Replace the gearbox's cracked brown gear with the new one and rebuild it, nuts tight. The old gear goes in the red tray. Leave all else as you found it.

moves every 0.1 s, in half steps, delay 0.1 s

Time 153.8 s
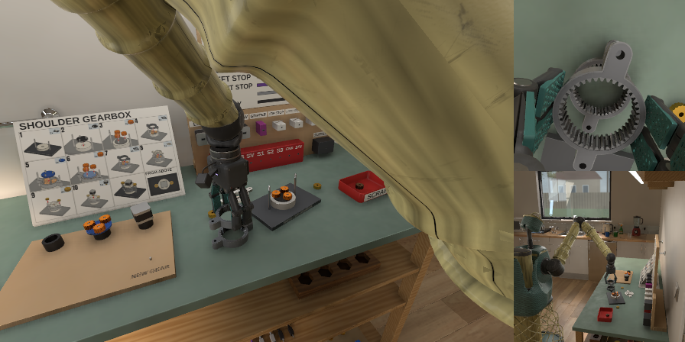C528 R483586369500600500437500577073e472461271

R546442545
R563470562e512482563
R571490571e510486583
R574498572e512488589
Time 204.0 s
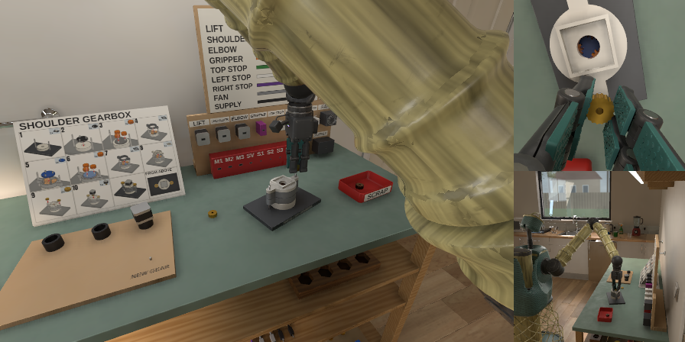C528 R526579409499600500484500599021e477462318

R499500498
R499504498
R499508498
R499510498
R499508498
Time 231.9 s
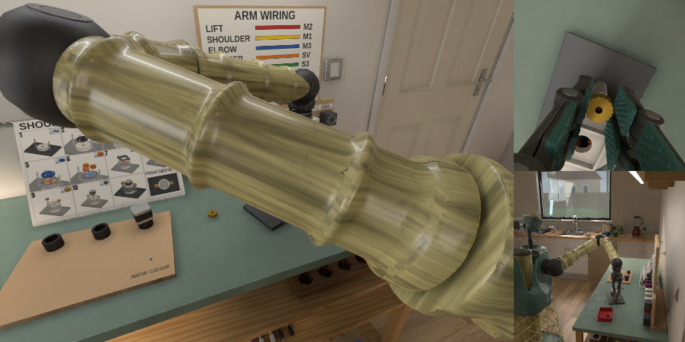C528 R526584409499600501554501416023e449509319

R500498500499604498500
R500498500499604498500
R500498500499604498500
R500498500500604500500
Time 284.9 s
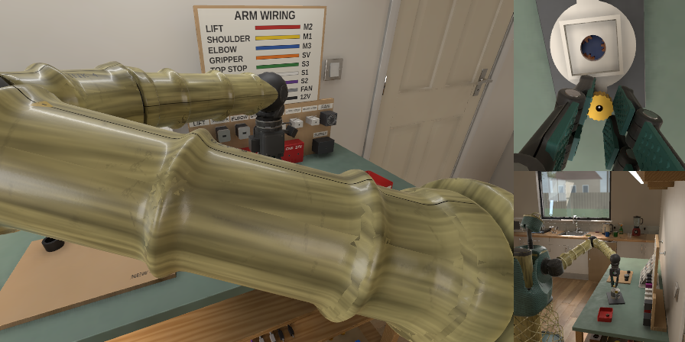C528 R506583393500600500526500404020e443514292

R507498500499512498500
R505498501501514497500
R505498501501520497500
R504498500500528500500
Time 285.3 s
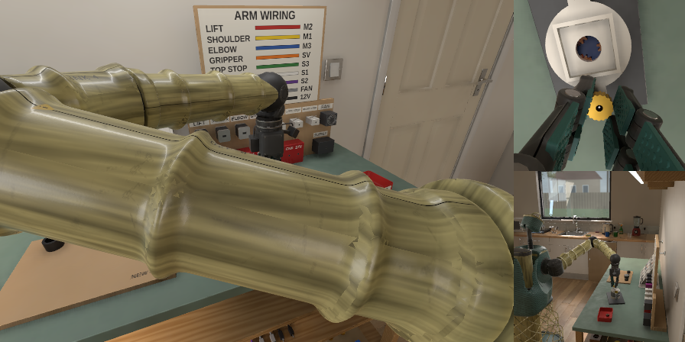C528 R506583393500600499517499401020e443515292

R504498500500532500500e495520503
R507498500502532499500
R507498500501532497500
R505498501501532497500
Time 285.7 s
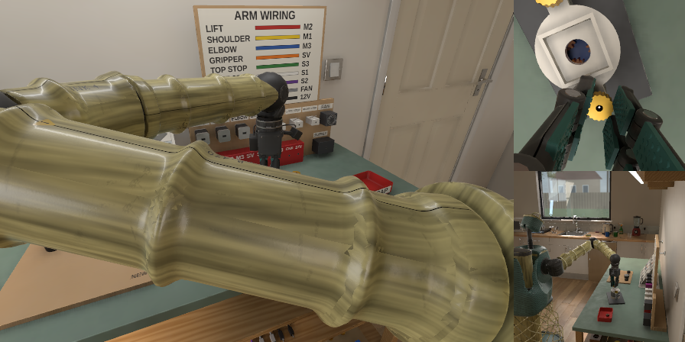C528 R506583393499600500495500400020e442518292

R505498501499532498500
R505498501500532500500
R507498500502524499500
R505498501502516499500
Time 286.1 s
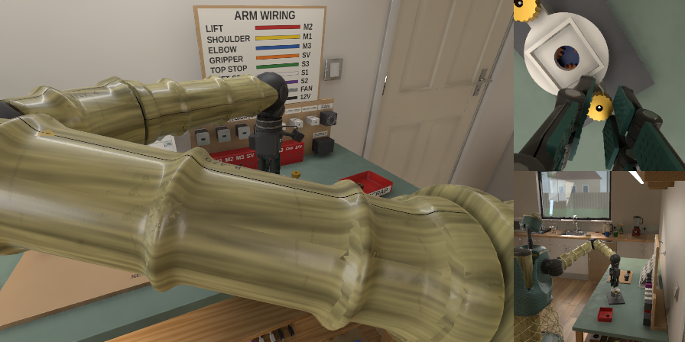C528 R506583393499600499474499404020e442520293

R504498500501514497500
R505498501501512497500
R505498501502512499500
R507498500502512499500
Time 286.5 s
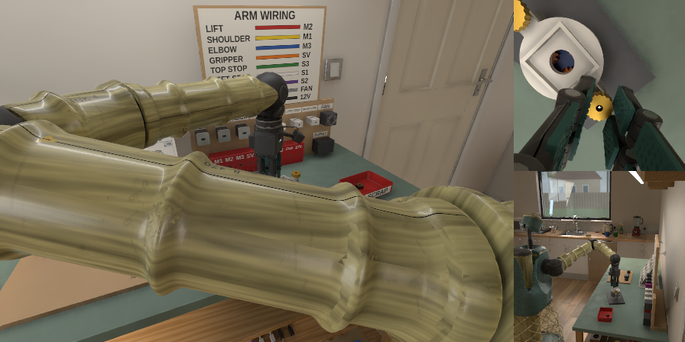C528 R506583393500600499466499406020e442521293

R507498500500512500500
R505498501500512500500
R505498501501514497500
R505498501501514497500
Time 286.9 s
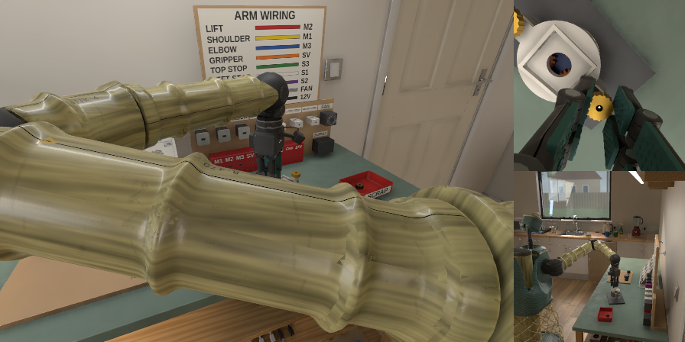C528 R506583393499600499459499409020e441522293

R502498499500496500500
hold
hold
hold
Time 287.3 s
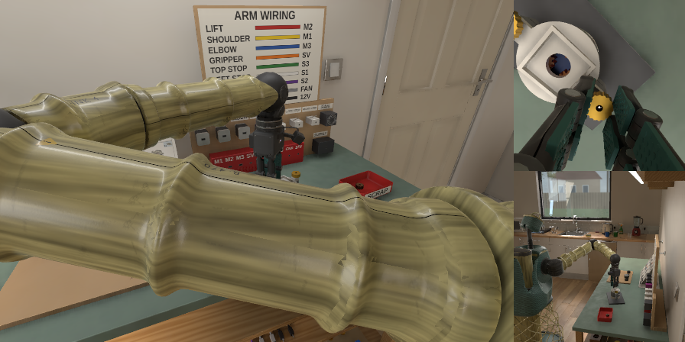C528 R506583393499600499459499409020e441521292

hold
R503498501500510500500
R503498501502520499500
R502498499502524499500
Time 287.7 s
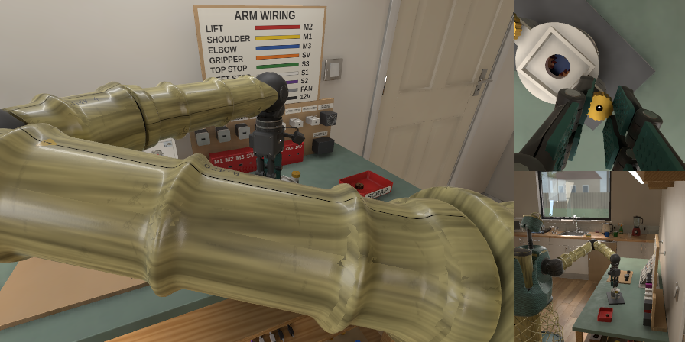C528 R506583393499600500454499411020e441522292

R502498499502524499500
R502498499502518499500
R503498501500514500500
R503498501500512500500
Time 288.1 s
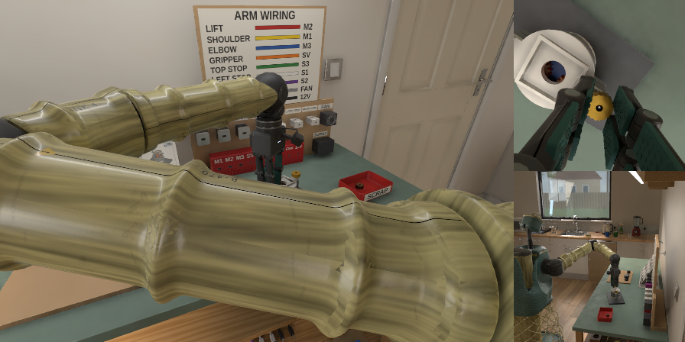C528 R506583392500600500444500417021e441523292

R503498501500510500500
R502498499500510500500
R502498499502512499500
R502498499500496500500
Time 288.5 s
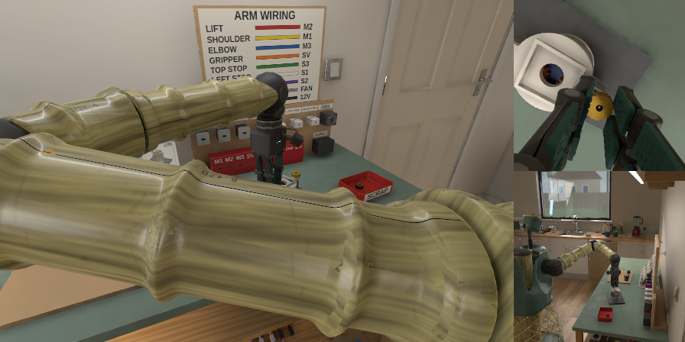C528 R506583392500600500438500421021e441524292

hold
hold
hold
hold
R502498499500500500511
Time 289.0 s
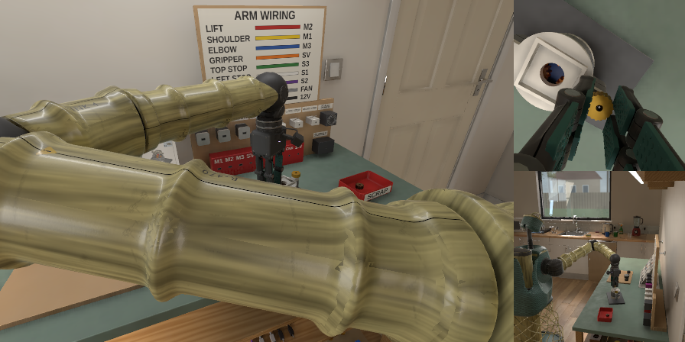C528 R506583392499600500441500419021e441523292

hold
hold
hold
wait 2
R500486500
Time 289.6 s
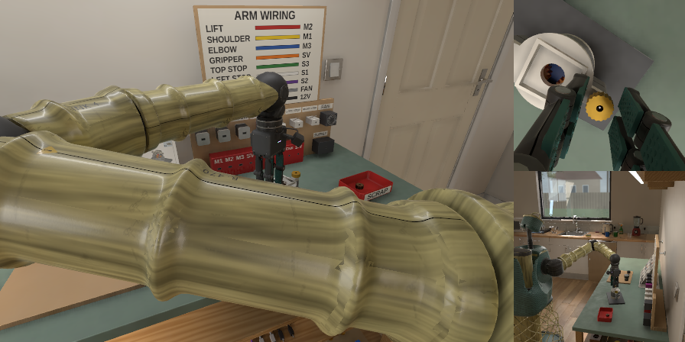C528 R506583393499600500441500419032e441523292

R497472499500500500528
R485462495500494500500
R468460494502486499500
R445472491502476499500
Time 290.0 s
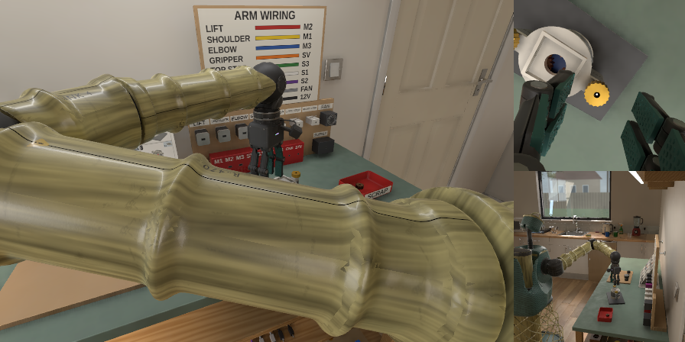C528 R502576392500600500445500417060e442520289

R423490488500466500500
R409500485500458500500
R401500483500454500500e502502445
R400498481500454500500e502506450
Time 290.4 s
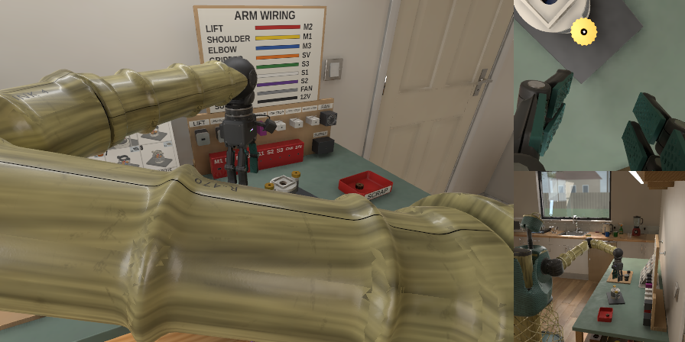C528 R486575390500600500468500405060e442519280

R398500482499456503500
R398500482499456503500
R398498482501454502500
R398498482501454502500
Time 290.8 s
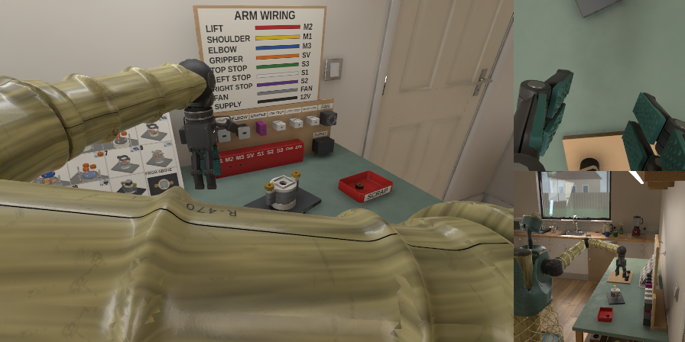C528 R461575385500600500506500400060e443519267

R399498484499454503500e503500475
R401498483498456501500
R401500483500456500500
R406498484501458502500
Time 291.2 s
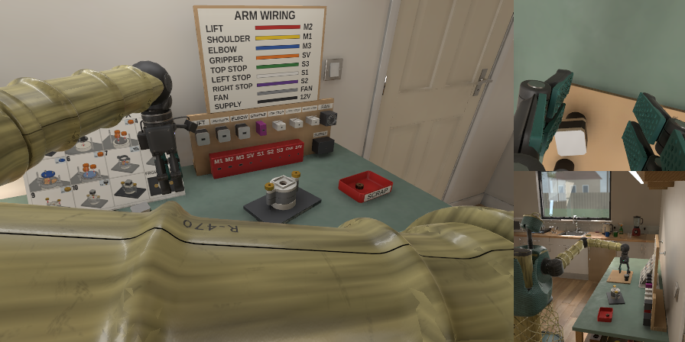C528 R439575382501600500539499408060e443519263

R415500486499460503500
R433506489499468503500
R451512492501476502500
R471518494501486502500
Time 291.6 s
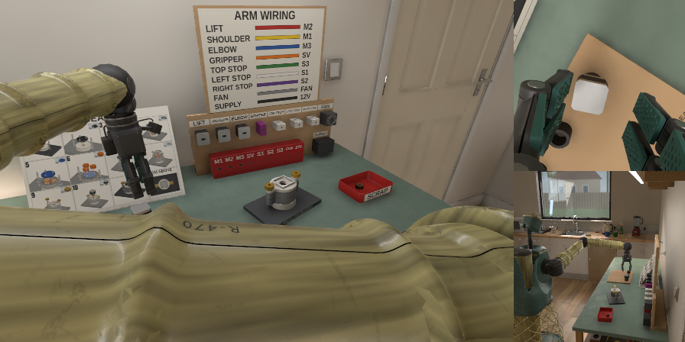C528 R423577379501600500561499421060e443519262

R486520497
R496516500
R500510500
R502504499
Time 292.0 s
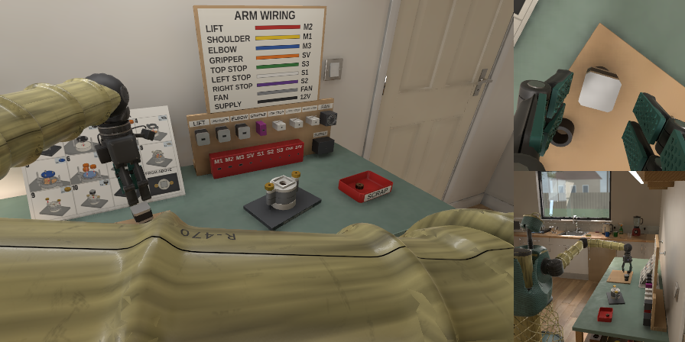C528 R421580379500600500563500422060e443521262

hold
hold
R500524500e496520500
R499548498
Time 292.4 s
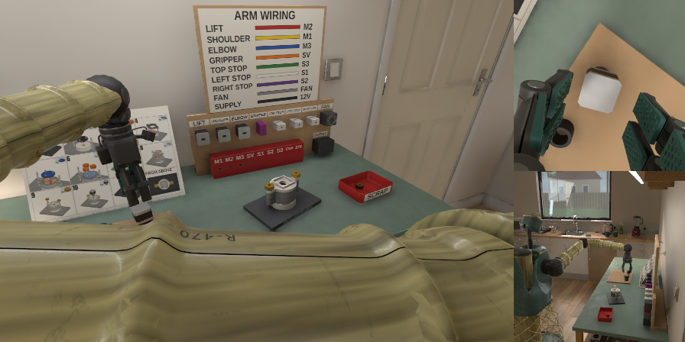C528 R421581379500600500563500422060e443521262

R499552498
R502540499
R502524499
R501514497
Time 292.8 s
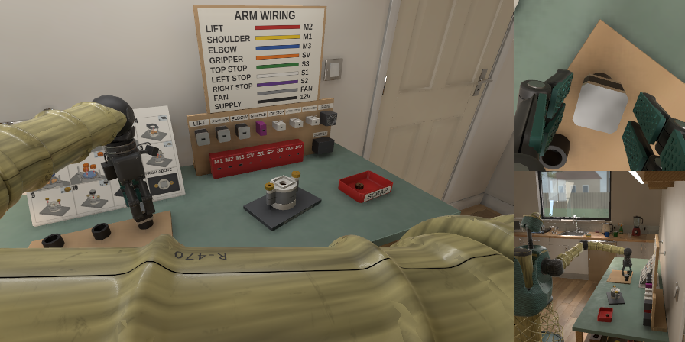C528 R421591379500600500563500422060e442527262

hold
hold
R502498499500500500470
hold
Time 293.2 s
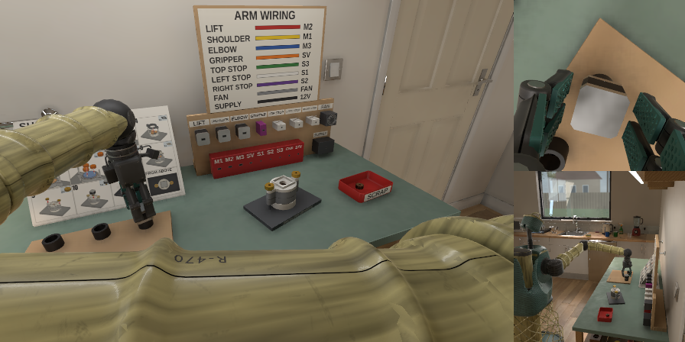C528 R421592379500600500563500422060e442528261

hold
hold
hold
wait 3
R500464500
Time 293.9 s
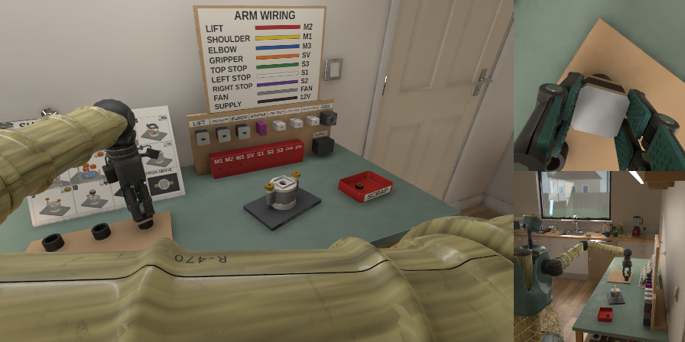C528 R421592379500600500563500422041e442528262

R503426501
R515400502
R531398505e509454504
R558422511e509460506
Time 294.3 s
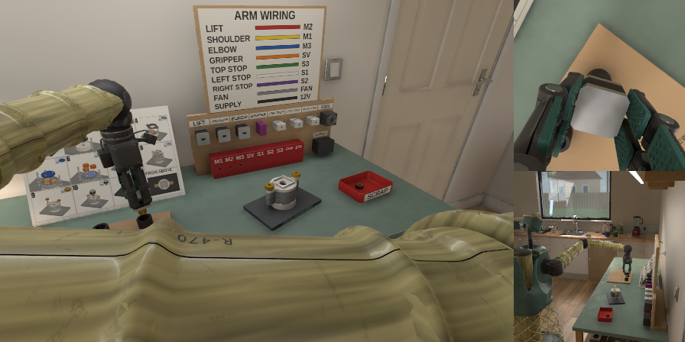C528 R422580379500600500563500422041e443520262

R584452519
R602476525
R608492523
R608498523
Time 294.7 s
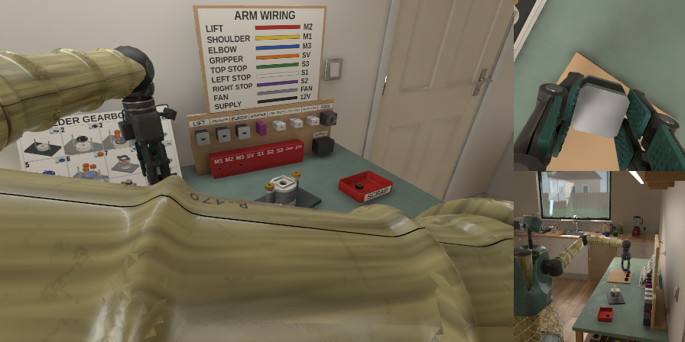C528 R442568384499600500563500422041e445511265

R608498523
R611498524e500486535
R611498524e499490540
R608498523
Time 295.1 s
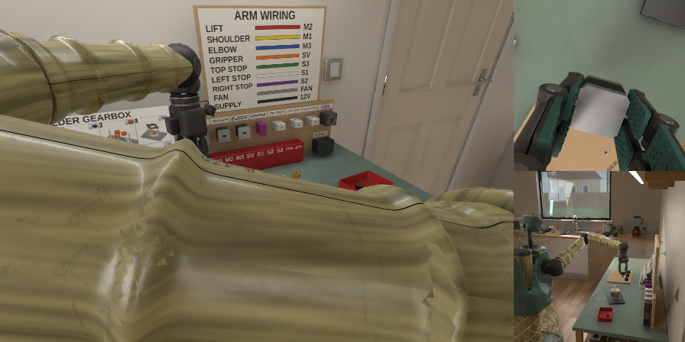C528 R465568389499600500563500422041e445507273

R608500523
R611500524
R608498523
R608498523
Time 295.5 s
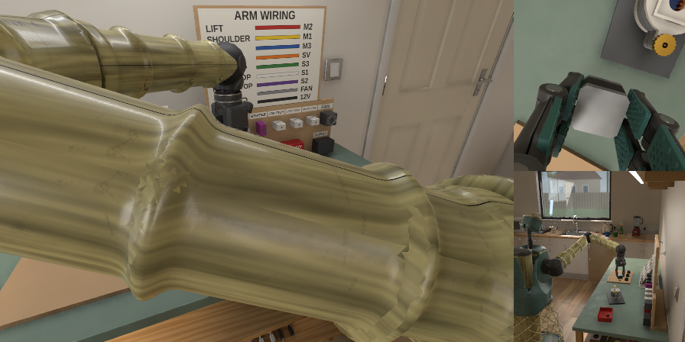C528 R488568394499600500562500422041e447502285

R608498523
R600498521e511488568
R586500518
R557506512
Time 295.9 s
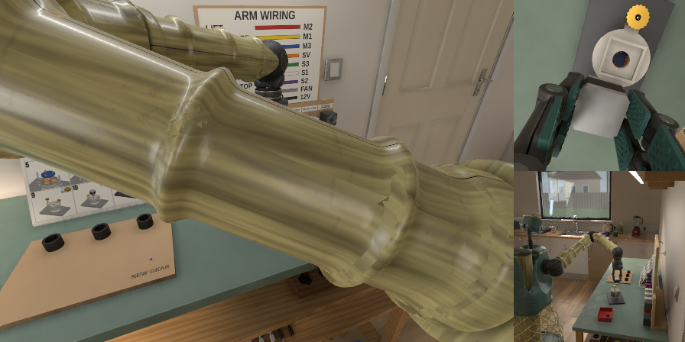C528 R510568399499600500562500422041e449498299

R532514506
R514514503
R504510500
hold
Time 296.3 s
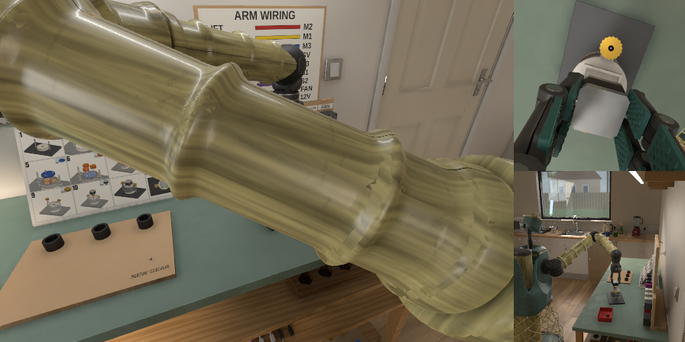C528 R516571401500600500562500422041e450498303

hold
hold
R497504499500502500500
R495514499
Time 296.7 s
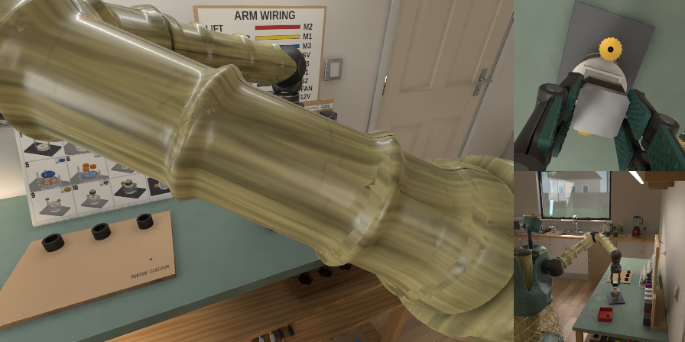C528 R517571401500600500562500422041e450499303

R496520498
R499522498
R499518498
R501512497
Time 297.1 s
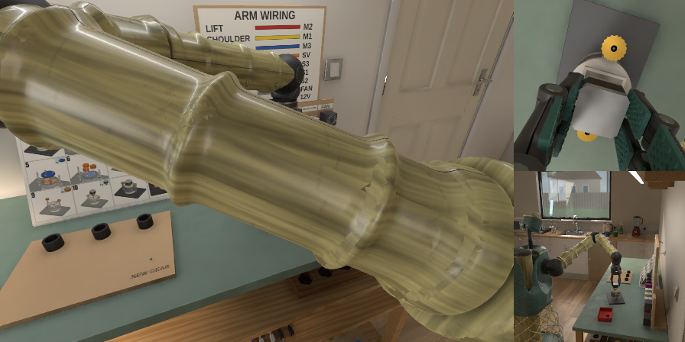C528 R516576401500600500562500421041e449501303

R502506499
R502502499
hold
hold
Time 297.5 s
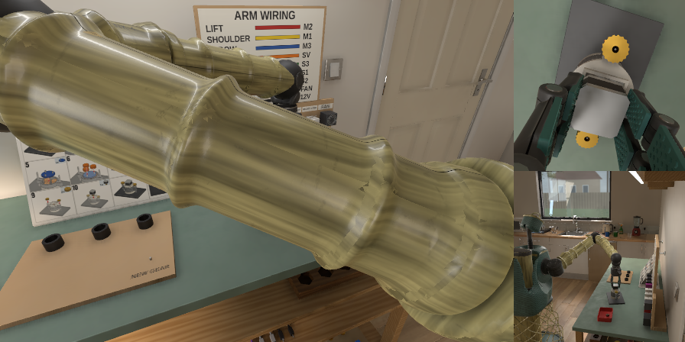C528 R516578401500600500562500421041e449501304

hold
R502500499
R502504499
R499506498
R499506498
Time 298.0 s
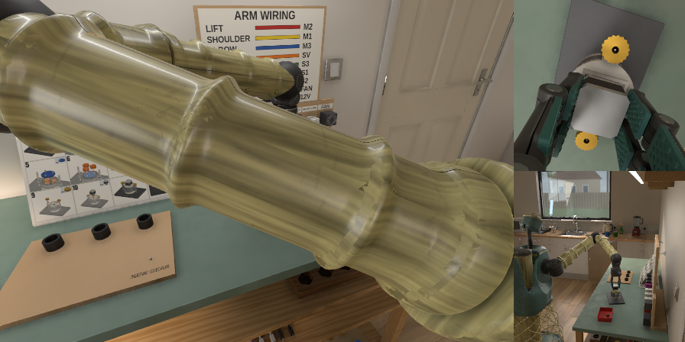C528 R516579401500600500562500421041e449502304

R502506499
R502508499
R500506500
hold
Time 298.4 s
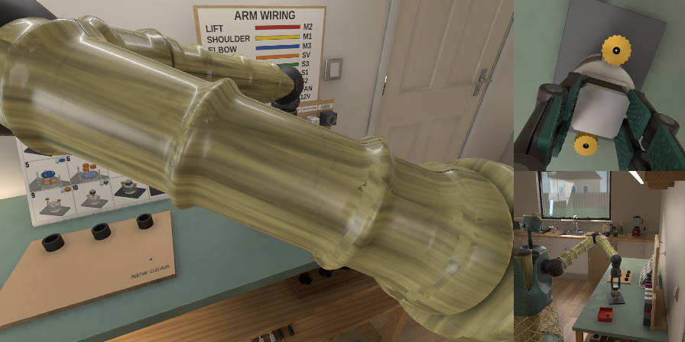C528 R516581401500600500562500421041e448503304

hold
R502500499501500502518
hold
hold
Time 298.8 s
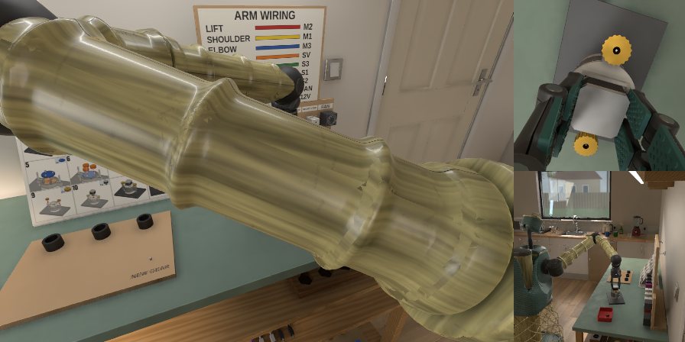C528 R516581401499600500562500421041e449502304

hold
hold
hold
R499498498
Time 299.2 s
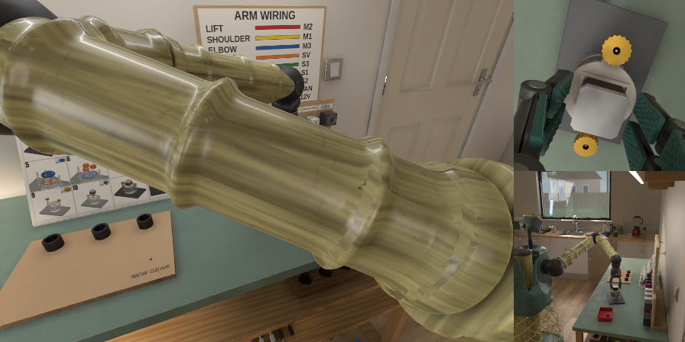C528 R516581401499600500562500421059e449502304

hold
hold
hold
R502476499
R503452501500500500540
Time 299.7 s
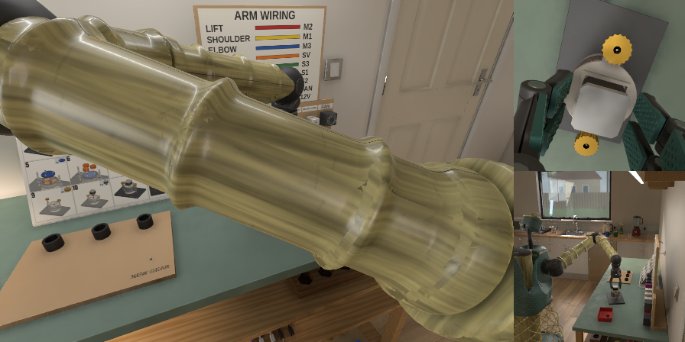C528 R516581401499600500562500421059e449502304

R511432507
R524426516
R531438524
R533458527
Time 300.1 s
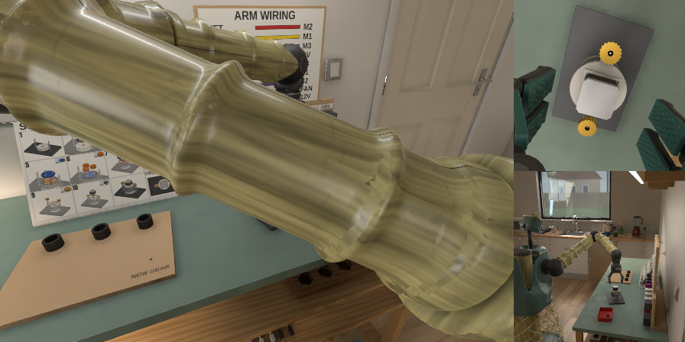C528 R519566403499600500562501421100e452495306

R529474520
R517482513
R511488507
R507492503
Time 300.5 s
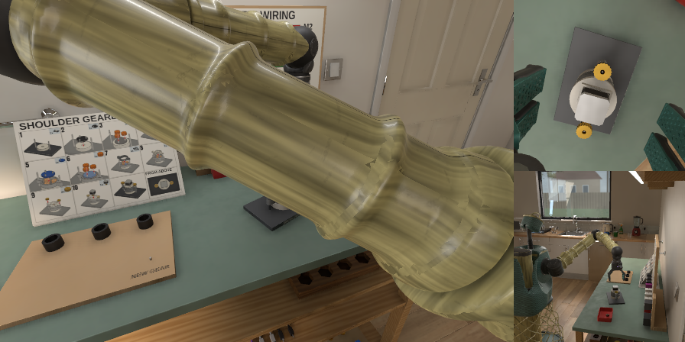C528 R523561407499600500562500421099e454493311

hold
R502498499
R502500499
hold
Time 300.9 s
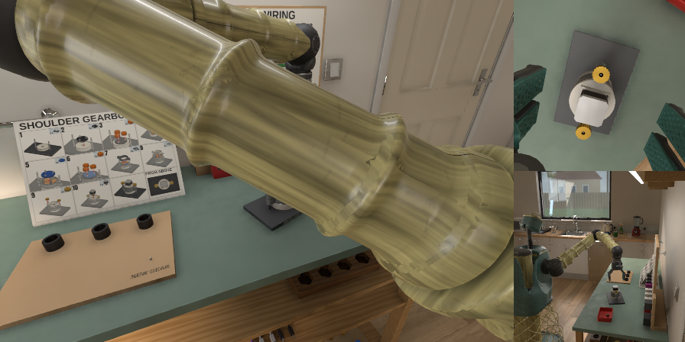C528 R525560407499600500562500421099e454493312

hold
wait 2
R499498498
hold
hold
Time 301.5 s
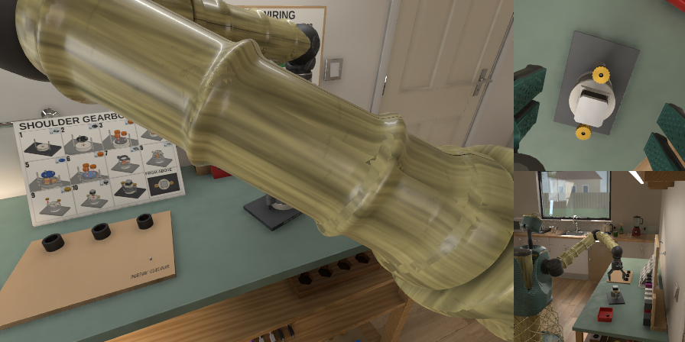C528 R524560407499600500562500421099e454493311

hold
hold
hold
hold
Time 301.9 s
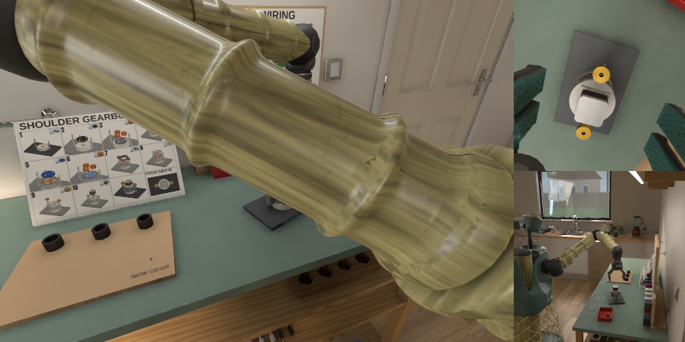C528 R524560407499600500562500421099e454493311

hold
hold
hold
hold
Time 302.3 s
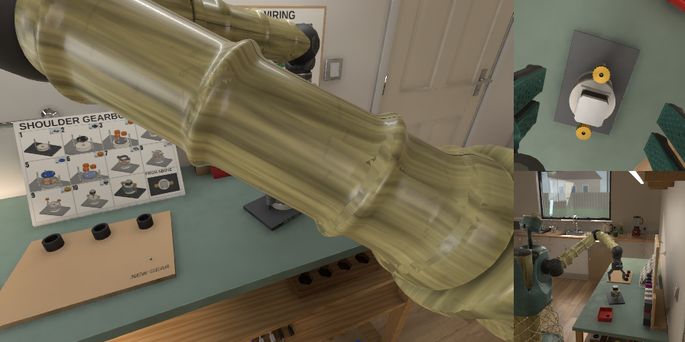C528 R524560407499600500562500421099e454493311

done
